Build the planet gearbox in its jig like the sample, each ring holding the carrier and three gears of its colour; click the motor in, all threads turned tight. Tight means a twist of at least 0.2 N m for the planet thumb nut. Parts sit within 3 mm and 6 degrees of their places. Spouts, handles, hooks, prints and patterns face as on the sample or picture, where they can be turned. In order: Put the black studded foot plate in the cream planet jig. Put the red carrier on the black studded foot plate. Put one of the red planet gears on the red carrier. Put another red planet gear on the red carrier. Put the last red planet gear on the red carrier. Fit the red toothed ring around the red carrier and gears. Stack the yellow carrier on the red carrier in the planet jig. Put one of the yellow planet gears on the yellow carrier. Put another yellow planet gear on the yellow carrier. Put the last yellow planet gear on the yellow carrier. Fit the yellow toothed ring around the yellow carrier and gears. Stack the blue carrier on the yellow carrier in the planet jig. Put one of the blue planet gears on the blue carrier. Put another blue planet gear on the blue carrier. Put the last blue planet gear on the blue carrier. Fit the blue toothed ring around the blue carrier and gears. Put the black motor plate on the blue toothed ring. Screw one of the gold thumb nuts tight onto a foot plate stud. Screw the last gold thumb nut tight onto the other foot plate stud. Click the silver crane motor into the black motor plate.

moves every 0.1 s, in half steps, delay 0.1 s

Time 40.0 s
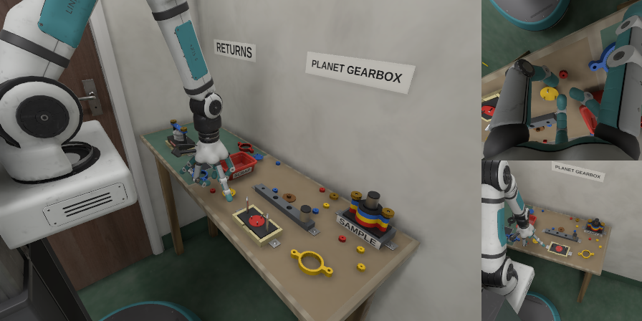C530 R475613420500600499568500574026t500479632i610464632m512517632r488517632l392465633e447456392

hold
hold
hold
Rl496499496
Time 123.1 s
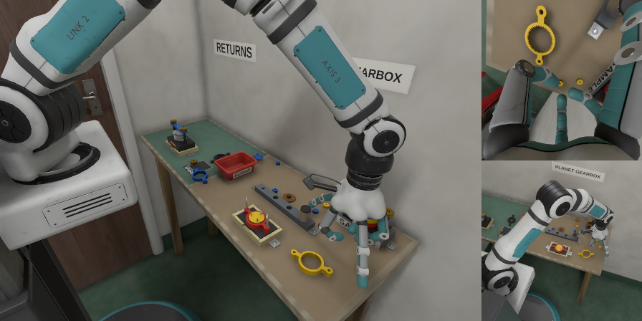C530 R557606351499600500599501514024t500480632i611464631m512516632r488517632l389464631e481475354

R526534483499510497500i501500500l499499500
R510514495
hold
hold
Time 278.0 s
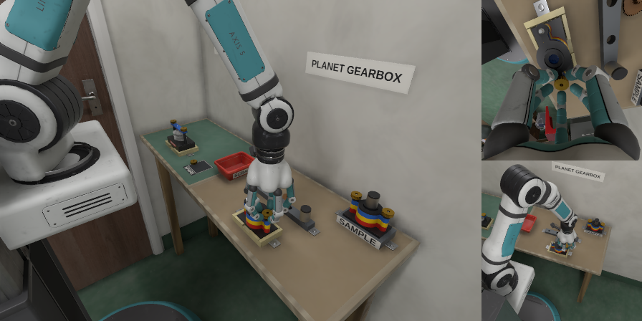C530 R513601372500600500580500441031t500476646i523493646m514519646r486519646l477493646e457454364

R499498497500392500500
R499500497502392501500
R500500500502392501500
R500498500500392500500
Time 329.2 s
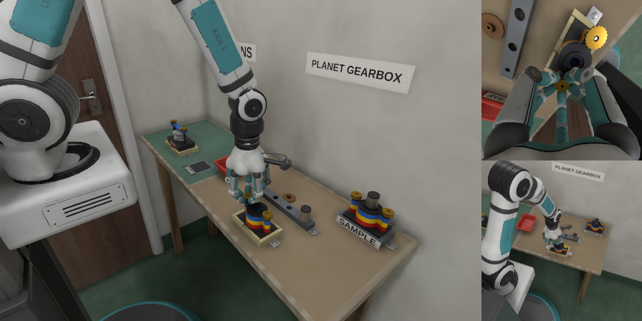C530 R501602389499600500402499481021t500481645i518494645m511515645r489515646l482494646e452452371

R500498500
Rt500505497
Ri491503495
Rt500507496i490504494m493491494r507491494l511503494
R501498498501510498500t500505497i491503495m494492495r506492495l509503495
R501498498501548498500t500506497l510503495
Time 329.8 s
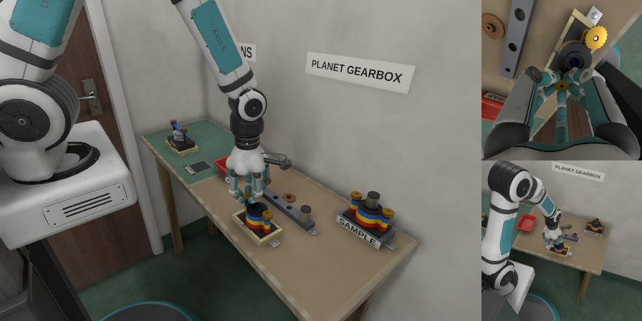C530 R501602389499600500402499481022t500481645i518494646m511515646r489515646l482494646e452452372

R499498497500588500500r505492495l509502495
R499500497500606500500i490504495m493491495r506491495l511503495
R501498498500608500500t500507497i489504494m492490494r507490494l512503494
R500498500500608500500t500508496i487505493m491489493r508489493l513504493
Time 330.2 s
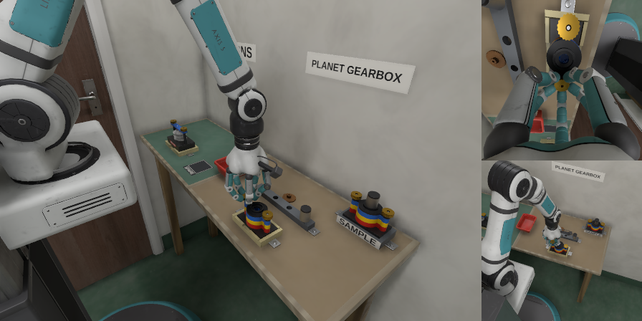C530 R501602389500600500406500534021t500481645i518494646m511515646r489515646l482495646e452452371

R500498500500608500500
R499498497500608500500
R499498497500608500500r507489493
R501498498500608500500
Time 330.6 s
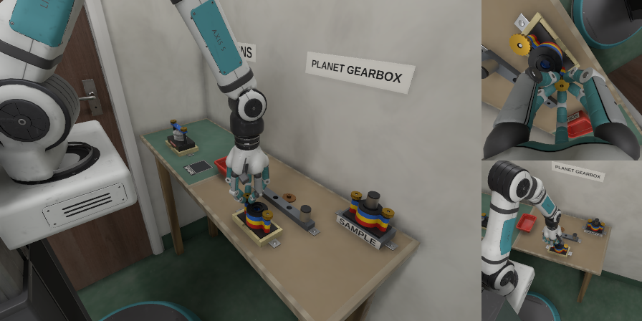C530 R501602389500600500449500586021t500481646i518494646m511515646r489515646l483495646e452452371

R501498498498608499500
R499498497498608499500
R498498499500608500500
R498498499500608500500
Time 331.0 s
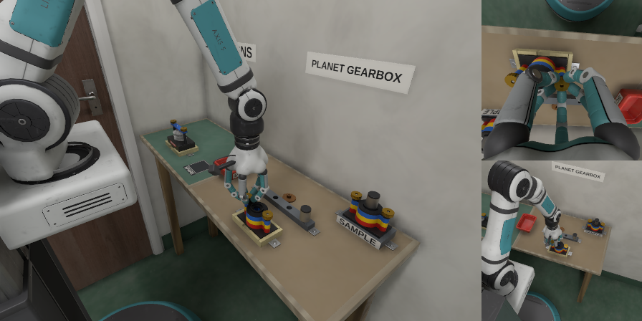C530 R501602389500600500536500593021t500481646i518494646m511515646r489515646l483495646e452452372

R501498498500608500500
R501498498501608498500
R499498497501608498500
R499498497500608500500
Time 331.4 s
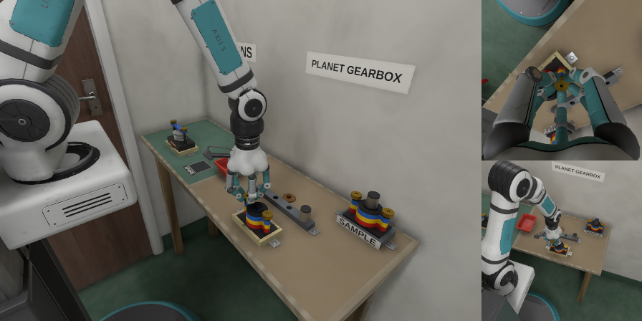C530 R502602389500600500592500540021t500481646i518494646m511515646r489515646l483495646e452452371

R499498497500608500500
R500498500500608500500m491489492l514503492
R500498500500608500500
R499498497500608500500
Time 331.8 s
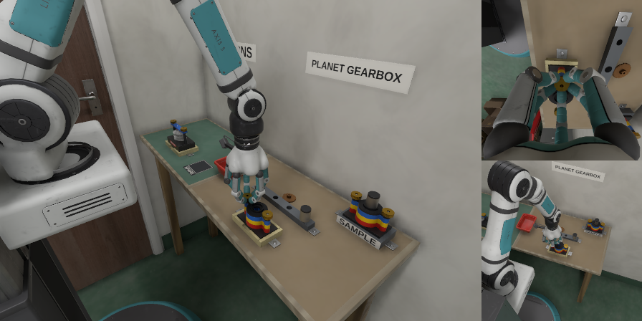C530 R501602389500600500596500472021t500481646i518494646m511515646r489515646l483495646e452452372

R499498497500608500500
R499498497500608500500
R498498499500608500500
R498498499500608500500
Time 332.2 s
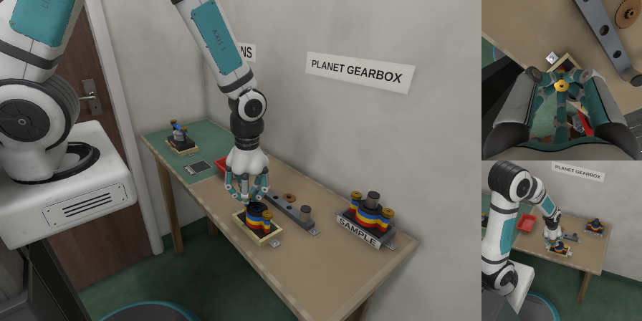C530 R501602389500600500547500412021t500481646i517494646m511515646r489515646l483494646e452452371

R501498498498608499500
R501498498498608499500
R498498499501608498500
R499498497501608498500
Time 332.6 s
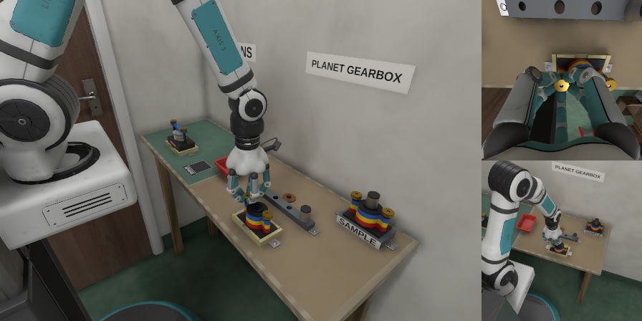C530 R501602389499600499470499405021t500481646i517494646m510515645r489515646l482494646e452452372

R499496497500598500500t500506497i491503495m494492495r505493496l510503495
R500494500500560500500t500502499i497501499m498498499r502498499l503501499
R500494500500512500500t500499500i501500500m500501500r500501500l499500500
R499494497500456500500r499500500
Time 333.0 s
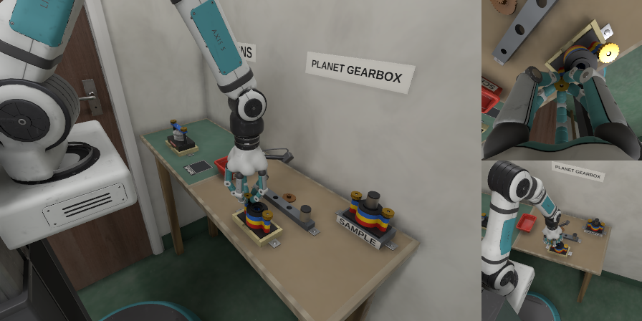C530 R501602389500600500413500451022t500481646i518494646m511515646r489515646l482494646e452452371

R499496497500412500500m500500499r499500499
R499498497500394500500t500499499i501499499m501500499r500500499l499500499
R498498499500392500500t500498500i502499500m501501499r500501499l499499499
R498498499502392501500m501501500l498499500
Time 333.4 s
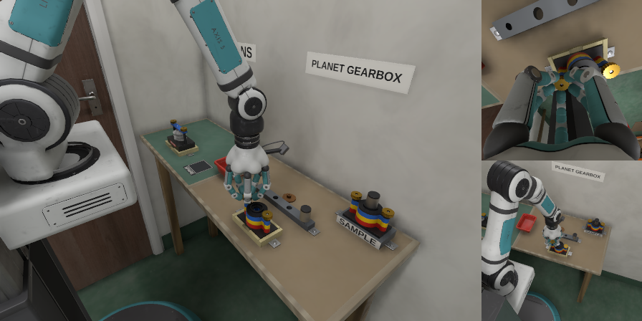C530 R501601389500600500448500414025t500480646i519494646m511517646r487516646l481493646e452452371

R499500497502392501500
R499500497500392500500l499500500
R499500497500392500500
R499498497500392500500t500499500i501500500m501501500r500501500l499500500
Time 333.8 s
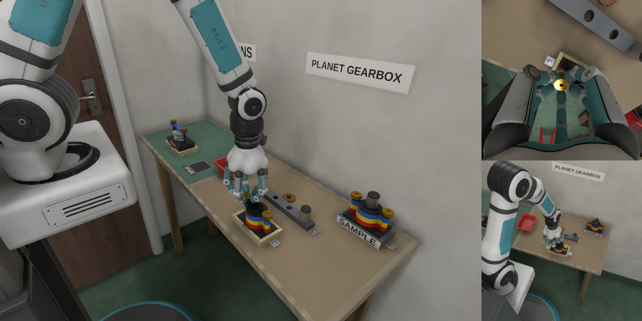C530 R501602389500600500525500403027t500478646i520493646m512518646r487517646l479493646e452452371

R499498497502392501500t500498501i502500501m501501501r499502501l499500501
R498498499502392501500m502501501l499500501
R499498497500392500500l499500501
R499498497500392500500
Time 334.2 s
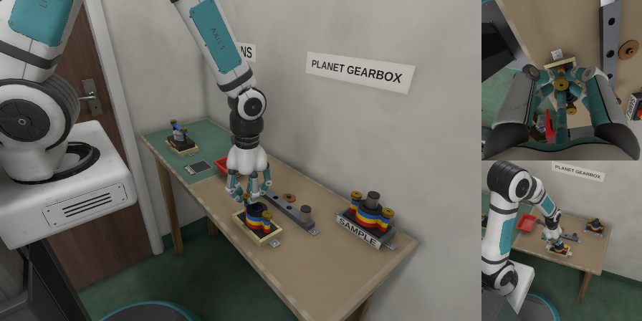C530 R501601389500600500587500450030t500477646i522493646m513519646r486518646l478493646e452452371

R501498498500392500500i501499500
R501500498500392500500m500501500
R498500499500392500500
R498498499500392500500
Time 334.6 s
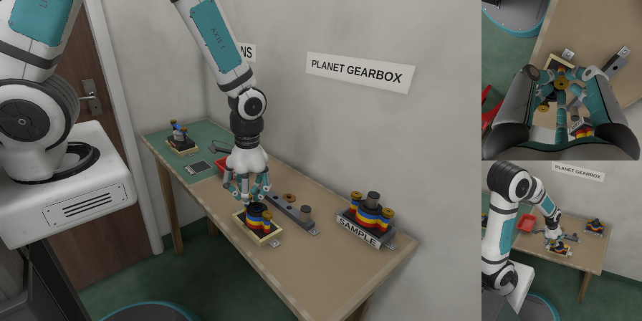C530 R502602389500600500596500528031t500476647i523493647m514519646r486519646l477493647e452452371

R499498497500392500500
R499498497502392501500
R499498497502392501500
R499498497500392500500
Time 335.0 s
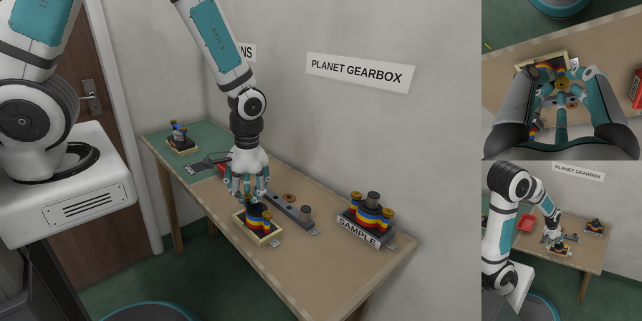C530 R501602389500600500547500588031t500476647i523492647m514520646r486519646l477493647e452452371

R498498499500392500500
R498500499500392500500
R499500497500392500500
R499498497500392500500
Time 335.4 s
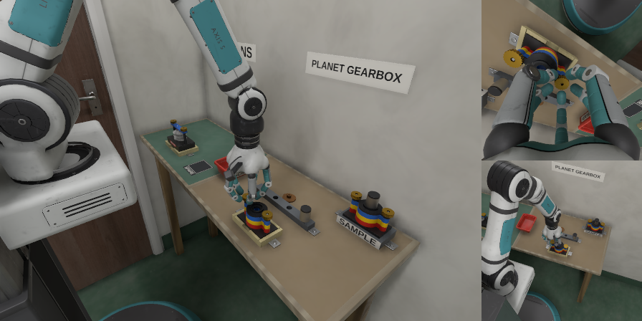C530 R501602389500600500470500595031t500476647i523492647m514520646r486519646l477493647e452452371

R501498498500392500500
R500498500500392500500
R498498499502392501500
R499498497502392501500
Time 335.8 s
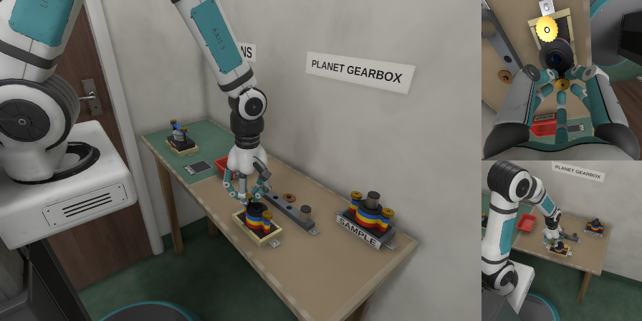C530 R502602389500600499411500545031t500476647i523492647m514520646r486519646l477493647e452452371

R499500497500404500500t500502500i498501500m499498500r501499500l502501500
R499502497501442498500t500505500i495502500m497496500r503497500l505502500
Rr503496500
R499500497500496500500t500502499i498501499m499498499r502498499l503501499
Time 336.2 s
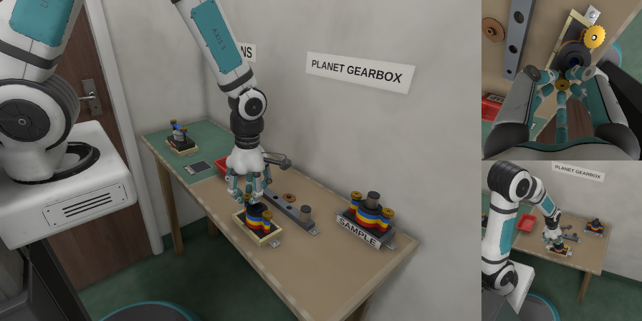C530 R502602389500600499401500485030t500477647i522493647m514519646r486518647l478493647e452452371

Rt500505497i493502496m496494496r504494496l508502496
Rt500508495i488504493m493490493r508490493l513504492
Rt500510496i486504493m491488493r509488493l514505492
Rt500507497i489503495m493491495r507491495l511504494
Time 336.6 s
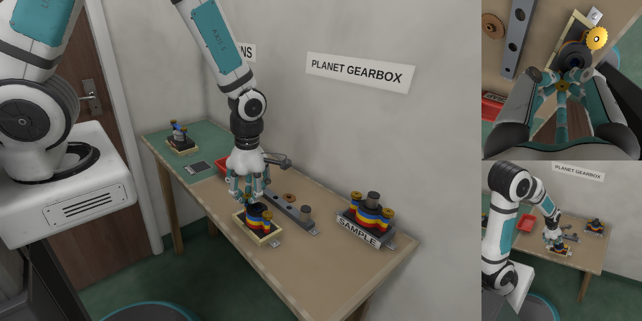C530 R501602389500600500402500481022t500482645i518494645m511516645r489515645l483494646e452452372

Rt500505498i492503496m495493496r505493496l508503496
R499498497500510500500
R499498497500550500500
R499498497500588500500
R500498500501604498500t500506497i491503495m494492495r506492495l509503495
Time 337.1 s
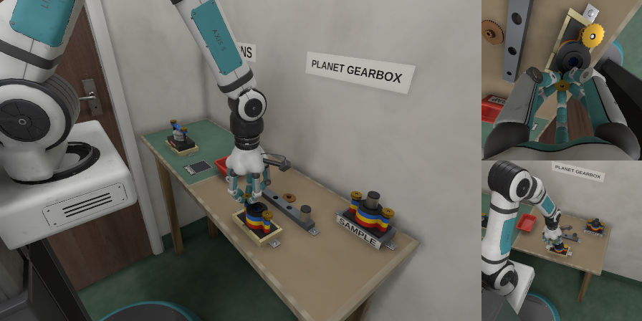C530 R501602389500600499400500496022t500482646i518494646m512516646r489515646l483494646e452452372

R500498500501608498500t500507496i490504494m493491494r507491494l511504494
R499498497500608500500t500508495i488504493m492490493r507489493l512504493
R499498497500608500500i488505493m491489493r507489493l513504493
R500498500500608500500
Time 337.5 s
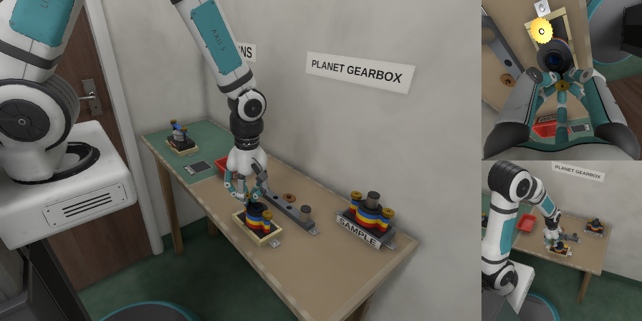C530 R501602389500600500426500567021t500482645i518494645m512515646r489515646l483495646e452452371

R498498499500608500500t500508496
R499498497500608500500m491490493
R499498497500608500500
R500496500500608500500
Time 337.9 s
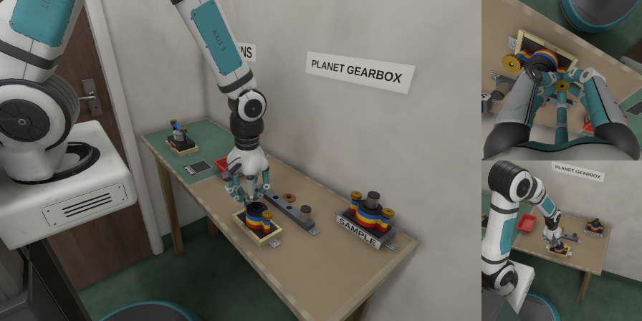C530 R501602389500600500496500600021t500482645i518494645m511515645r489515645l483494646e452452372

R500496500500608500500
R501498498500608500500
R499498497500608500500
R499498497500608500500
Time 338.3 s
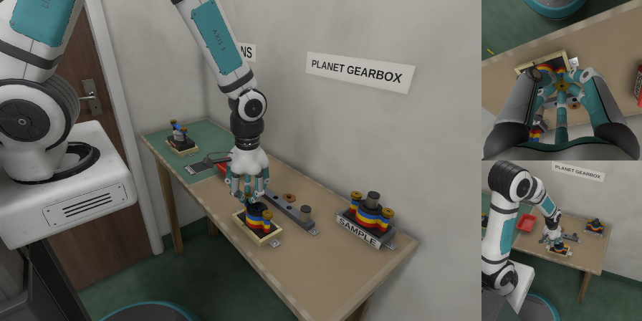C530 R501602389500600500569500573021t500482645i518494645m511515645r489515645l483494646e452452371

R499498497498608499500
R499498497498608499500
R500498500501610498500
R500498500501610498500
